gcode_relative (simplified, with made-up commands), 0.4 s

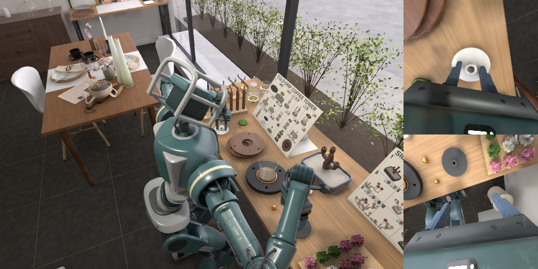R 268 -370 216, 0 0 -100, -12 -99 0, 97. L 354 371 24, 1 0 -100, -80 61 0, 40. Base. Camera -167 -745 1053, 25 71 -66, 92 -38 -7

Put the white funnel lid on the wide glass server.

T2 G91 G1 X0.0 Y0.0 Z0.0 A0.0 B0.0 C0.0 S14.2
